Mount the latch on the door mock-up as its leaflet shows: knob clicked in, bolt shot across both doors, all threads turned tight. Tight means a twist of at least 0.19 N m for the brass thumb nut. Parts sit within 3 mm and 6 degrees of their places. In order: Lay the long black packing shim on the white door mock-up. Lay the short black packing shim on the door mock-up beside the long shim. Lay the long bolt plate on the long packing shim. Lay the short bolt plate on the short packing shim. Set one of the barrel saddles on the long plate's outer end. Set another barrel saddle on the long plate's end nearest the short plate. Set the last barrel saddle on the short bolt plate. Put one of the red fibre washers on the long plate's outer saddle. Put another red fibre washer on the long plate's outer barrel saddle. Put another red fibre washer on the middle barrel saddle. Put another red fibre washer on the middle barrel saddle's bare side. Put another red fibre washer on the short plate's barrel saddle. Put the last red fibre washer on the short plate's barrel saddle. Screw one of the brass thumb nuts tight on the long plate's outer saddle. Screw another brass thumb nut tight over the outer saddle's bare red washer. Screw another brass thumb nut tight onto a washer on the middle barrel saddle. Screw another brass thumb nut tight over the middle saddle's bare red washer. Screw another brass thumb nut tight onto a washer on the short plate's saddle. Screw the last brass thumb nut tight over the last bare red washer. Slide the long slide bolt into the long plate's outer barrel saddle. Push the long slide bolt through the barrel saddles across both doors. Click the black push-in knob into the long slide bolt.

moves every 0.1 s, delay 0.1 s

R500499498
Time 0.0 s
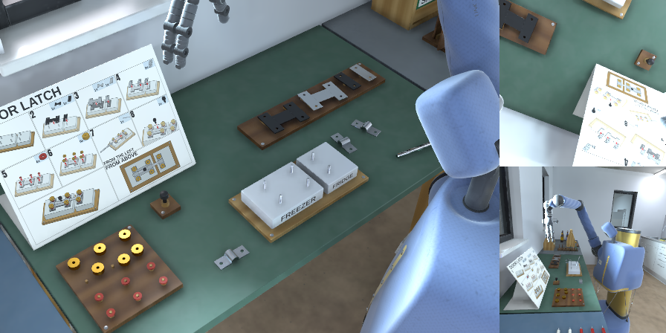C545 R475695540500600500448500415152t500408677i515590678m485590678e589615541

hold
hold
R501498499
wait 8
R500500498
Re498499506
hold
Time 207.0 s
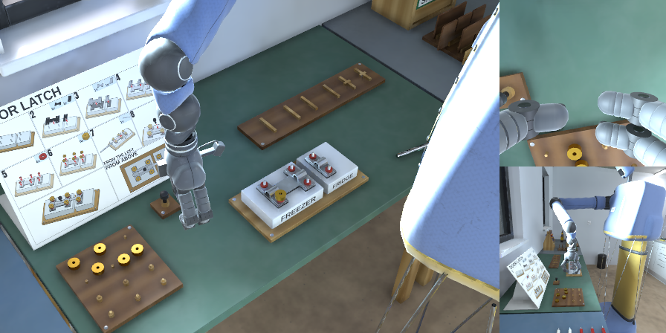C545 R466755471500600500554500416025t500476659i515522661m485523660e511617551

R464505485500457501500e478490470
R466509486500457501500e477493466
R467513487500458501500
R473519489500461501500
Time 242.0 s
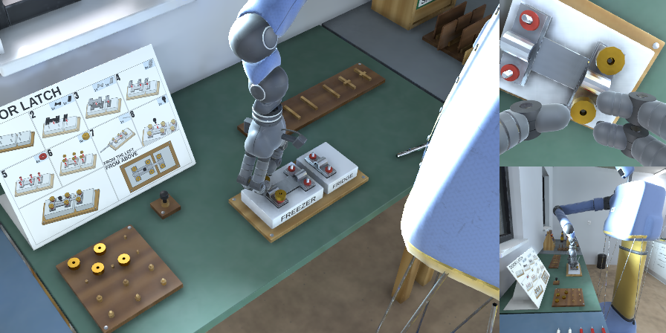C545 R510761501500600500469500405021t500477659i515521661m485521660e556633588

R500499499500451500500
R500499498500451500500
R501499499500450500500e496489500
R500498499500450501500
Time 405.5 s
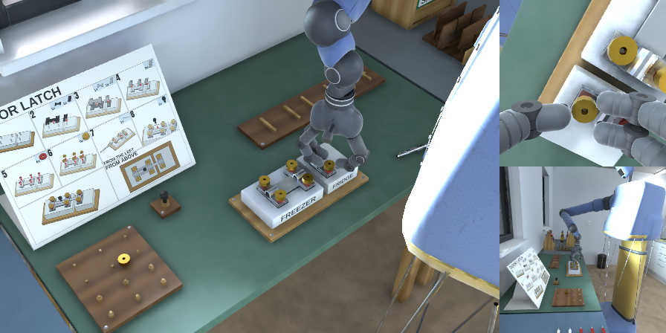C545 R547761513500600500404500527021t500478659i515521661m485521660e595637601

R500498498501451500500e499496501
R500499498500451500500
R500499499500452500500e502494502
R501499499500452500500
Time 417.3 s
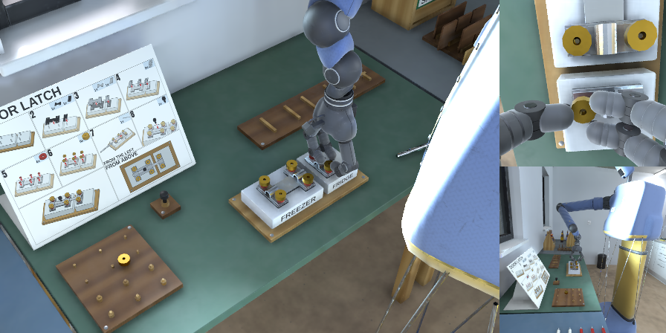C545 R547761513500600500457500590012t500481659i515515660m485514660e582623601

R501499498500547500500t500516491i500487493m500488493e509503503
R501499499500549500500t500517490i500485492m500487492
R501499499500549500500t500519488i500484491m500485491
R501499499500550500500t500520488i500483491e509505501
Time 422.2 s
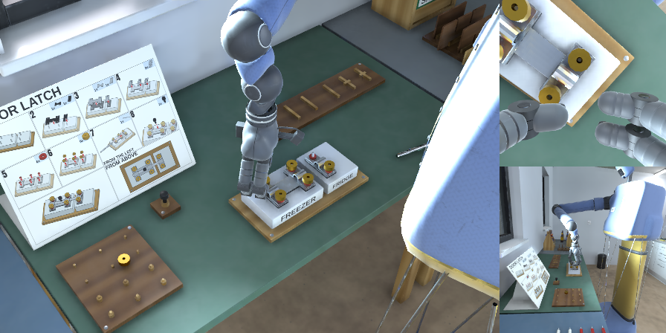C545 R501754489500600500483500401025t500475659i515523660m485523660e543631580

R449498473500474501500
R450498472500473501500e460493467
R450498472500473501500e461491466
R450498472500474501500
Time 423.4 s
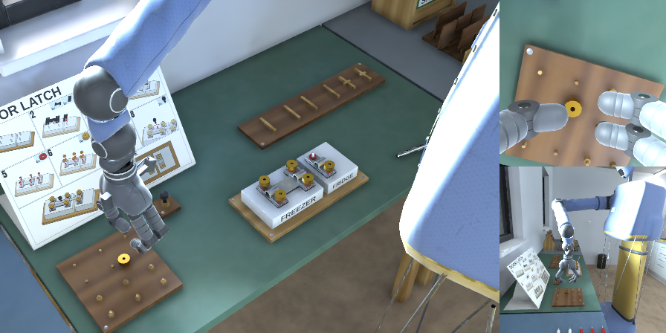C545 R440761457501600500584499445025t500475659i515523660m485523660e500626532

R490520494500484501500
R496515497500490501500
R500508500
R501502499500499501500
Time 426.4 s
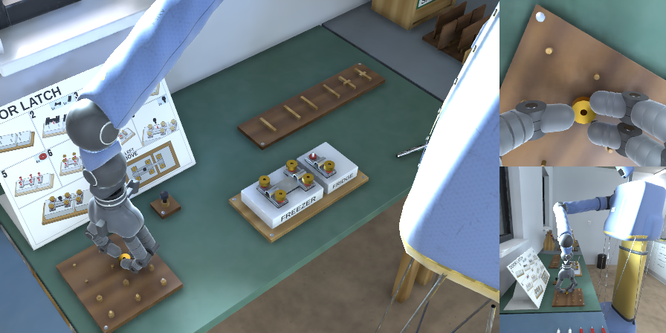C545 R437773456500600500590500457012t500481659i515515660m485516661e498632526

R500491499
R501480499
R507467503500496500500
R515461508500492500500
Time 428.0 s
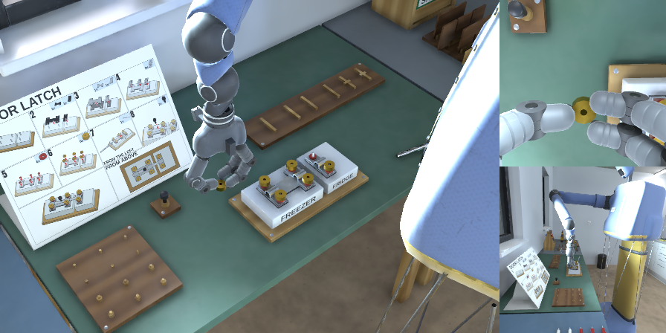C545 R491752492499600500576500565011t500481659i515515660m485515661e528599571

R548499531500470500500
R550500532500470500500
R549499531501470500500
R548500530501470499500e544491527
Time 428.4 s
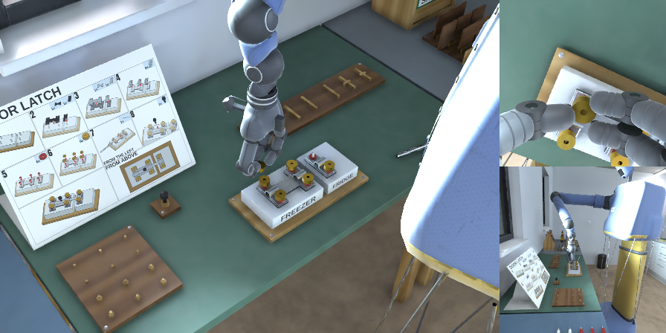C545 R512752506499600500541501591012t500481659i515515660m485515661e548600586

R547501529501470499500e543492524
R544503527500470499500e547498524
R538506524500472499500e552512525
R530507519500475500500
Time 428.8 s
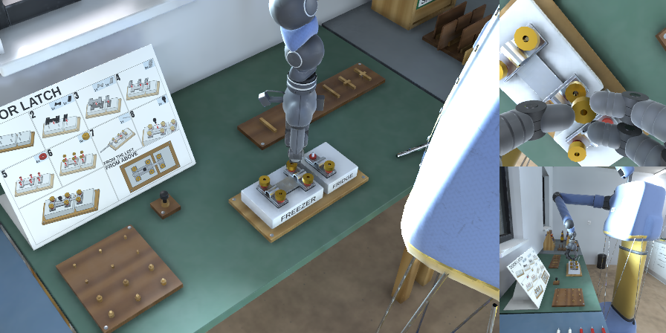C545 R531753518500600500498500600012t500481659i515515660m485515661e568599596

R519509512501482500500
R510510505501489500500e529527511
R502506500501495499500m500495496e524526508
R502502500e512513504
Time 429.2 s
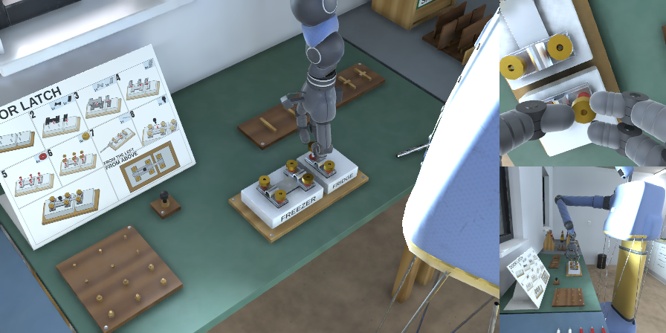C545 R539758523500600500475500597012t500481659i515515660m485515661e579608601

Re503498501
R501500498
R500497498500500501500
hold
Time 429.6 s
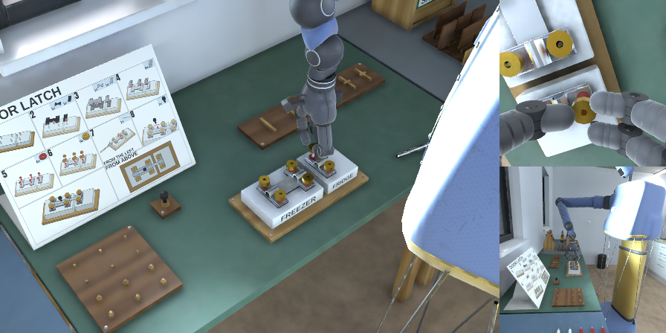C545 R538758523500600500475500597012t500481659i515515660m485516660e579608601

R500499499
Re508506502
R500500499e512510504
R500502499e512514502
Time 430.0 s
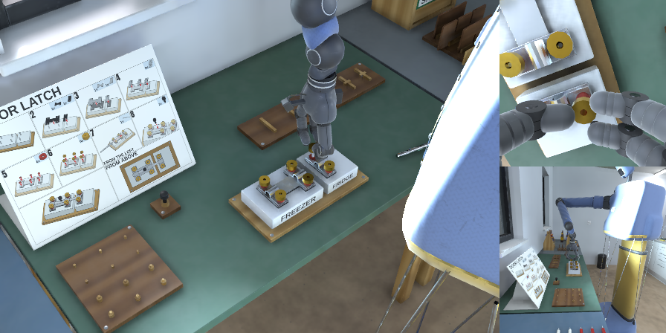C545 R538758523500600500475500597012t500481659i515515660m485516660e581610601

R500502499e512514502
R501503499e512514502
R500503498e511513502
R501504499e511514501
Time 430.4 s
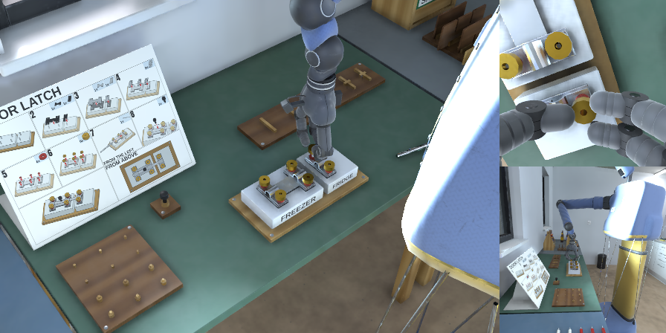C545 R538759523500600500475500597012t500481659i515515660m485516660e584616602

R500502499e511511502
Re507504502
hold
hold
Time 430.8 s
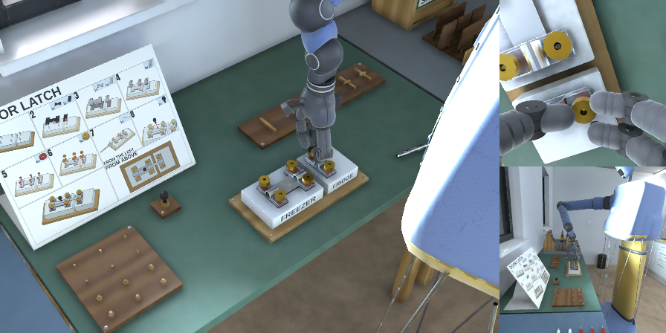C545 R538761523500600500475500597012t500481659i515515660m485515659e585618602

hold
R500499499500508500500
R500499499500518500500
R500499499500531500500
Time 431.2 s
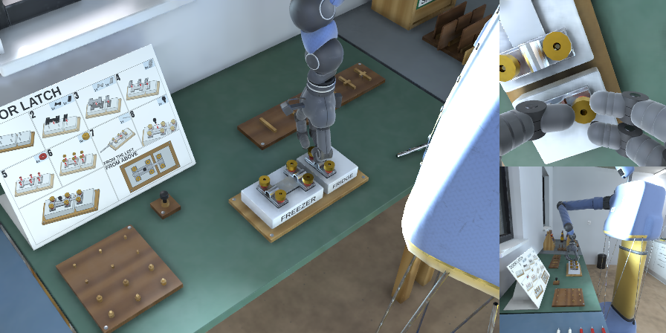C545 R538761523500600500482500598011t500481659i515515660m485515659e586618602

R500499499500543500500m500495499
R500499499500549500500e508505502
R501499499500549500500
R501500499500550500500
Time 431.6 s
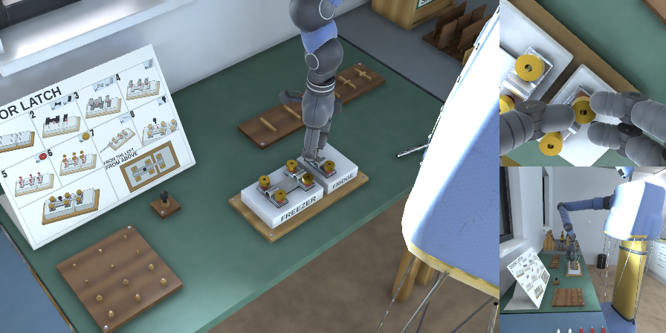C545 R538761523500600500542500591011t500481659i515515660m485515660e588621603

R501500499500550500500
R501500499500550500500e507505501
R501500499500550500500
R501500498500550500500
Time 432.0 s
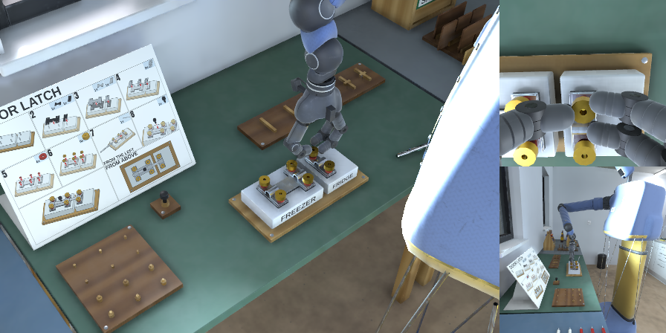C545 R538761523500600500592500539011t500481659i515515660m485515660e590624603

R501500498500550500500
R501500498500550500500e507506501
R501500498500550500500
R501500498500550499500
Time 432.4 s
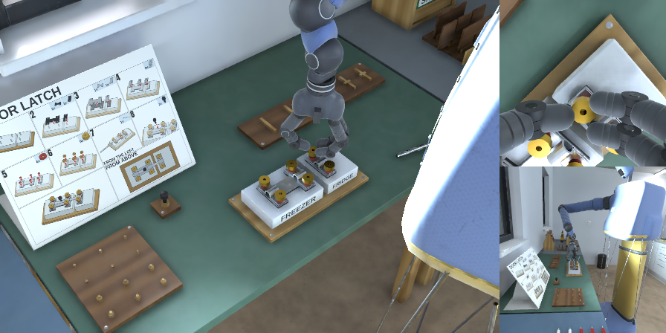C545 R538761523499600500595501468011t500481659i515515660m485515660e593626603

R501499498500550499500e506506501
R501500498500550500500
R501500498500550500500e507504501
R501499498500550500500
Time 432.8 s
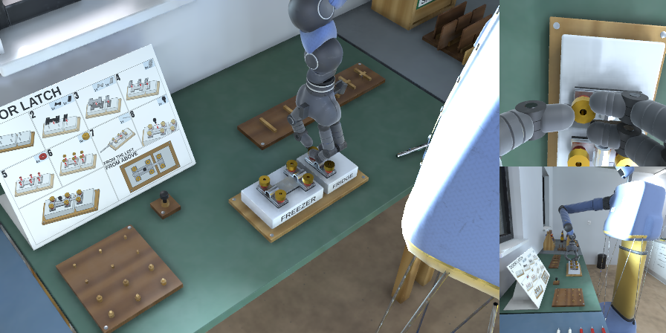C545 R538761523500600500549500413011t500481659i515515660m485515660e594629603

R501500498500549500500
R501500498500549500500e507505501
R501499498500550500500
R500499498500550500500
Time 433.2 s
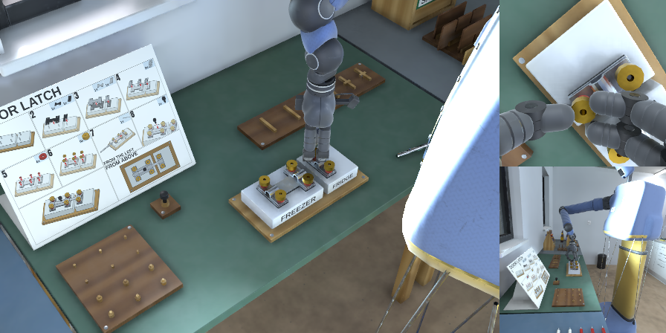C545 R538761523500600500479500402011t500481659i515515660m485515660e596631603

R500500498499550500500e508505500
R500500498499550500500
R500499498500550500500
R500499498500549500500e506505500
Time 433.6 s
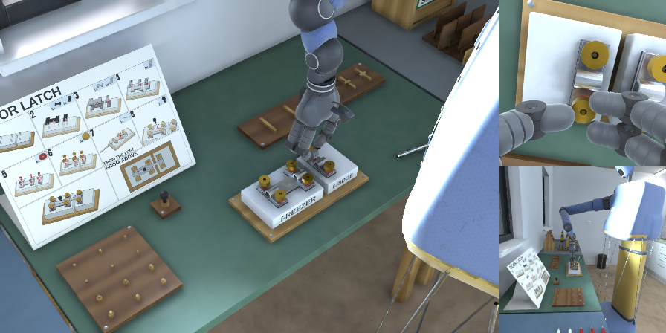C545 R538761523500600500419500442011t500481659i515515660m485515660e598634602

R500500498500549500500
R500500498500550500500
R500500498500550500500e507505501
R500500499500550500500i500496498m500496498
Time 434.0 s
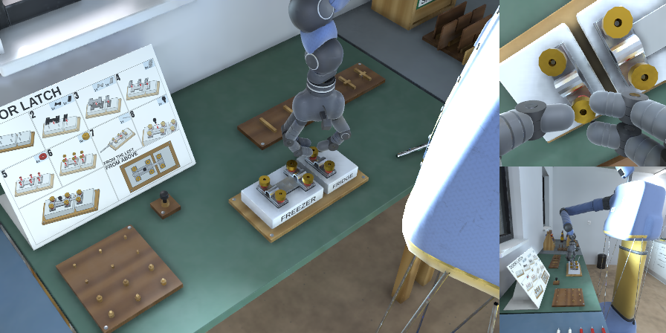C545 R538761523500600500401500510011t500481659i515515660m485515660e599636602

R500500499500537500500t500503499i500498499m500498499
R500500499500518500500t500499500i500501500m500501500
Rt500498500i500502500m500502500
Rt500497500i500504500m500503500
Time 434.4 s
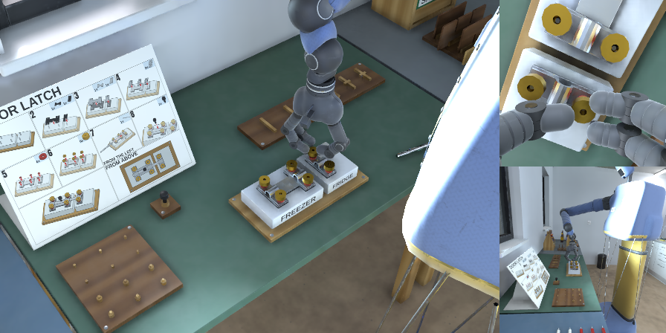C545 R538761523500600500414500551012t500481659i515515660m485515660e599637602

Rt500496500i500505500m500506500
Rt500498500
Ri500503500
R500498498500488500500e502495502
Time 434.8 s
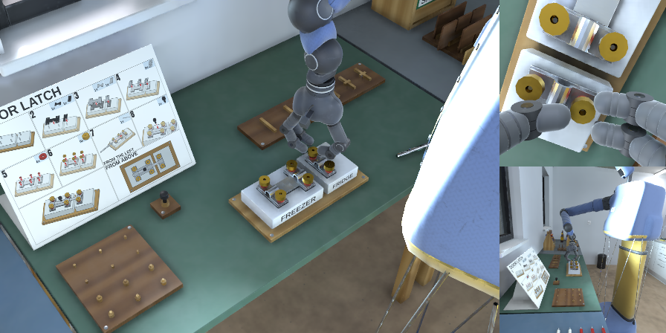C545 R538761523500600500414500551020t500477659i515520660m485520660e599637602

R500498498500469500500
R500498499500456500500
R500499499500452500500e501494502
R500499499500452500500
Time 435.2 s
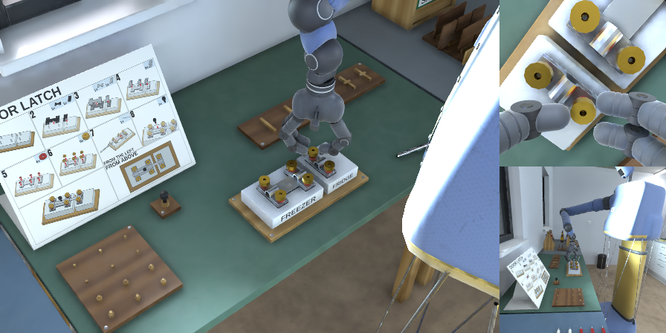C545 R538761523500600500400500507021t500477659i515521660m485521660e598635602

R500499498500451500500
R501499498500451500500e501496501
R501498499500451501500
R500498499501452501500e500492502
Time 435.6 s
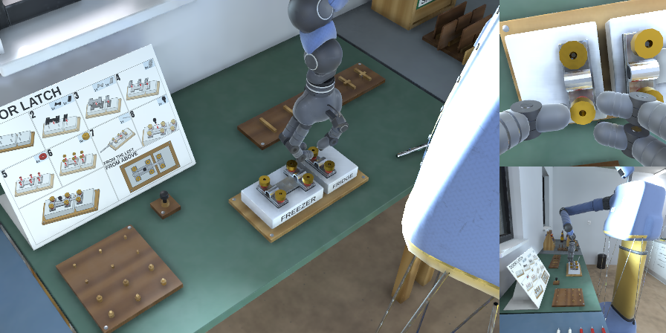C545 R538761523500600500420500440021t500477659i515521660m485521660e598633603

R500499499501452500500
R499499498501452500500
R501499498500451500500e500495500
R501498499500452500500
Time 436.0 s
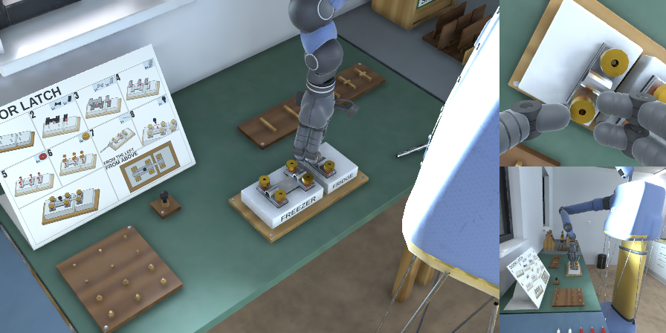C545 R538761523500600500478500402021t500477659i515521660m485521660e595631603

R500498500500452500500
R501499499500452500500e500494501
R501499498501451500500
R500499498501451500500
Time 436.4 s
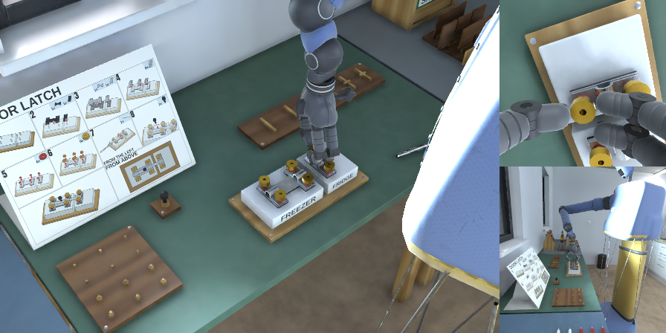C545 R538761523500600500547500412021t500477659i515521660m485521660e594628603

R500499499500452500500e501495501
R500499499500452500500
R500498499500452500500
R500498498500452500500e499494501
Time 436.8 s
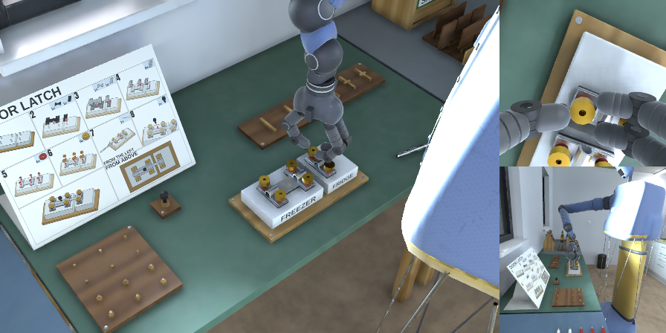C545 R538761523500600500593500464021t500477659i515521660m485521660e592627603

R500499498501452500500
R500499498501451501500e498493501
R500499499500451500500
R501498499500452500500
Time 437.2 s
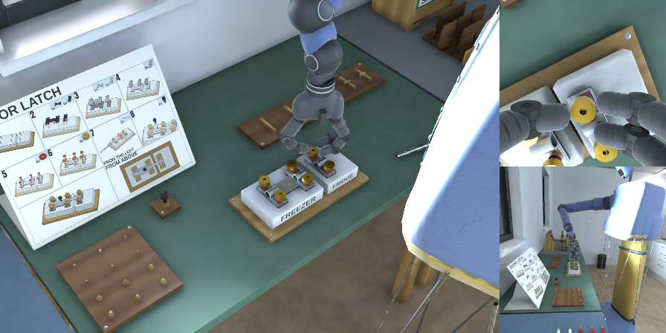C545 R538761523500600500594500533021t500477659i515521660m485521660e590624603

R500498499500452500500e501493502
R500498499500452500500
R500499499500452500500t500502500e498493500
R501500498500452500500i500498500m500498500
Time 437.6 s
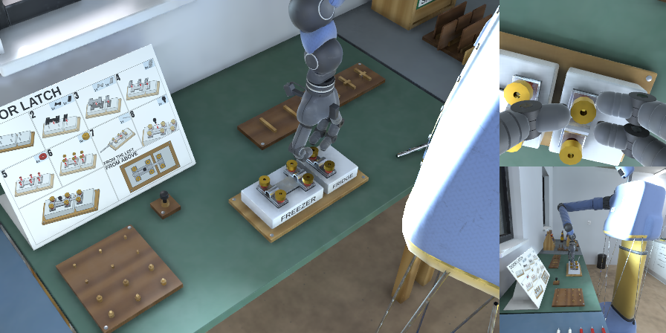C545 R538761523500600500550500586021t500477659i515521660m485521660e588621602

R500499499500452501500
R501498499500452500500e498493500
R501498499501451500500
R500498498501460500500t500504500i500495500m500495500
